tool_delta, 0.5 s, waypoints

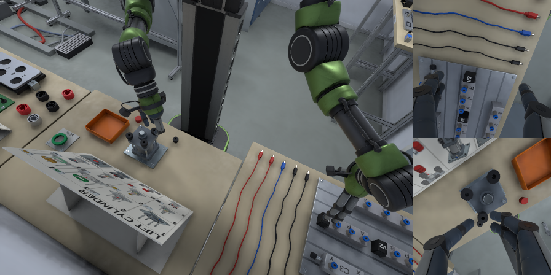R -112 578 426, -3 100 5, -60 -6 80, 27, tips 0 -23 146, 12 21 146, -12 21 147. L 435 586 224, 0 100 0, 36 0 93, 126, tips 0 75 145, 12 -74 147, -12 -74 147. Base. Camera 726, 9 82 56, 99 -10 0

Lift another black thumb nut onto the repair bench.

R500499522500500508499t500500500i500500500m500500500 L500500500 B500500500
